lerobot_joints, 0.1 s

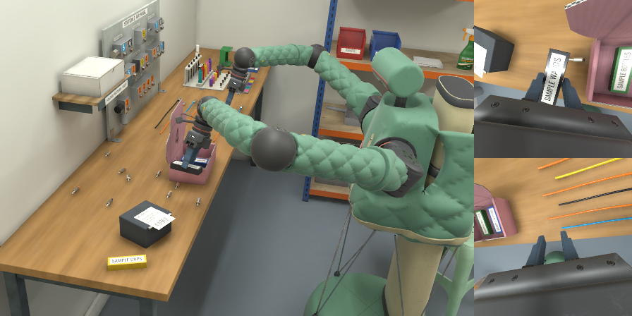R joints 107 64 -92 120 -85 81 -122, 696 -292 161, 27 17 -95, 0 -99 -17, 30. L joints 118 39 -113 111 86 -88 53, 767 187 119, 29 30 -91, -21 -91 -36, 37. Torso joints 457. Base. Camera 459 1755 990, 8 -88 -46, -99 -12 6
{"right_j1.pos": 107.1, "right_j2.pos": 64.4, "right_j3.pos": -91.7, "right_j4.pos": 119.6, "right_j5.pos": -84.6, "right_j6.pos": 81.3, "right_j7.pos": -122.4, "right_grip.pos": 28, "left_j1.pos": 118.2, "left_j2.pos": 39.5, "left_j3.pos": -113.0, "left_j4.pos": 111.5, "left_j5.pos": 85.7, "left_j6.pos": -88.2, "left_j7.pos": 53.1, "left_grip.pos": 34, "t1.pos": 457.2, "forward.pos": 0.0, "left.pos": 0.0, "turn_left.pos": 0.0}

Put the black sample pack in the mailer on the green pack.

{"right_j1.pos": 107.1, "right_j2.pos": 64.5, "right_j3.pos": -91.7, "right_j4.pos": 119.7, "right_j5.pos": -84.6, "right_j6.pos": 81.3, "right_j7.pos": -122.4, "right_grip.pos": 28, "left_j1.pos": 117.4, "left_j2.pos": 33.8, "left_j3.pos": -111.8, "left_j4.pos": 109.3, "left_j5.pos": 88.5, "left_j6.pos": -89.8, "left_j7.pos": 60.0, "left_grip.pos": 31, "t1.pos": 457.4, "forward.pos": -0.1, "left.pos": 0.0, "turn_left.pos": 0.0}
